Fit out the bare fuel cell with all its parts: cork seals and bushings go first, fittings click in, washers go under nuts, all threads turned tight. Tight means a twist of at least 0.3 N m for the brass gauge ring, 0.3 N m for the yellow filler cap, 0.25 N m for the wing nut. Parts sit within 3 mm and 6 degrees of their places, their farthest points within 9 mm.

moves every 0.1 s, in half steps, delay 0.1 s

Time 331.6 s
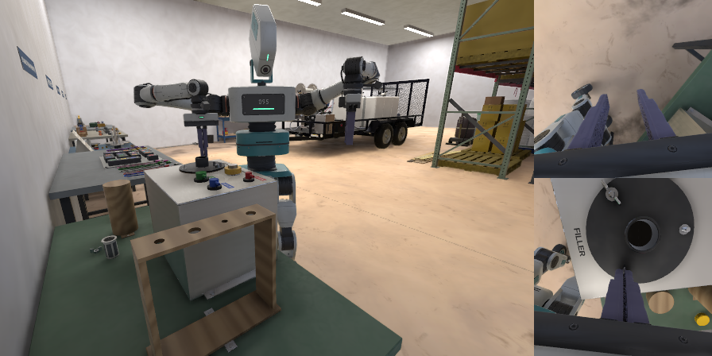C517 R435551499500600500401500484002e368488533 L578536485500600500478500402047e615468550

R498500500500602500500
R498500500500604500500
R498500500500604500500e504492500
R498500500500604500500
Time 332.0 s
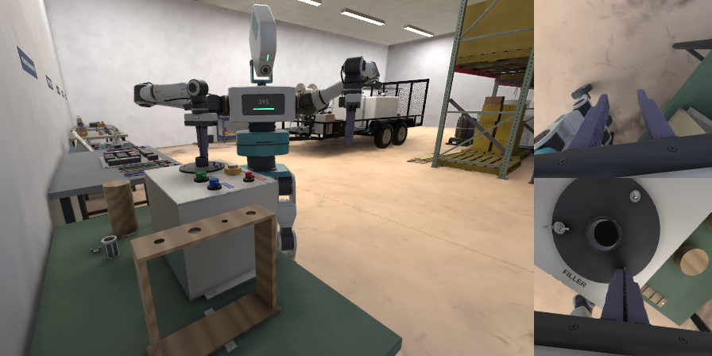C517 R435551499500600500418500557002e368487533 L578536485500600500478500402047e615468550

R500500500500604500500
R500500500502602500500
R500500500502600500500e502492500
R500500500500584500500
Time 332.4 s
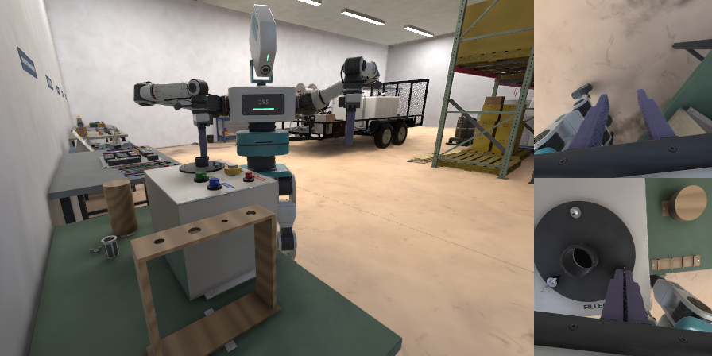C517 R435551499500600500481500598002e368486533 L578536485500600500478500402047e615468550

R500500500500562500500
R500500500500534500500
R500500500500512500500
hold
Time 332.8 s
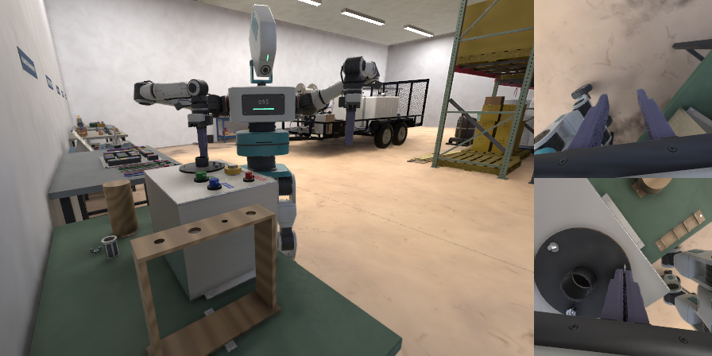C517 R435551499500600500520500598002e368486533 L578536485500600500478500402047e615468550

hold
R500500500500500500540
R500500500500500500540
R500500500500500500540
R500500500500500500539
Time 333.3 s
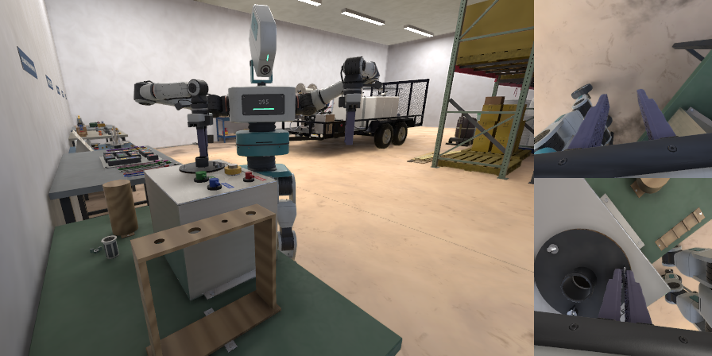C517 R435551499500600500520500598028e368486533 L578536485500600500478500402047e615468550

hold
hold
R500500500500488500500
R500500500500464500500
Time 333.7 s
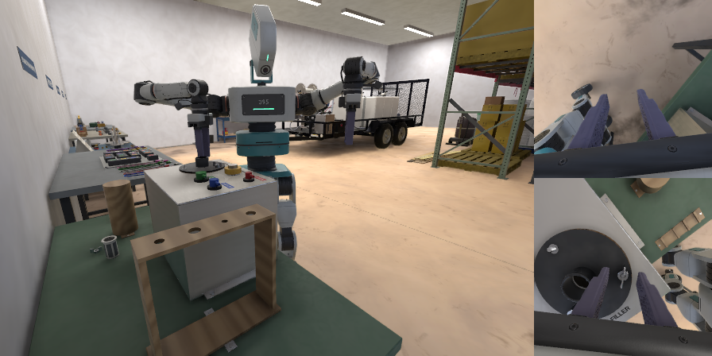C517 R435551499500600500517500599045e368486533 L578536485500600500478500402047e615468550

R500500500500438500500
R500500500500414500500
R500500500500402500500e500500500
R500500500500398500500
